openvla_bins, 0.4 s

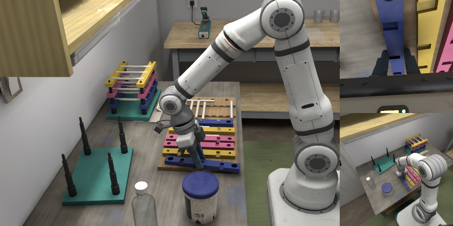R 96 152 1099, 39 84 37, 26 -49 83, 29. Base. Camera 706, -6 -87 -49

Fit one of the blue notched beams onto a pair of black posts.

126 122 125 128 128 128 1 128 128 128
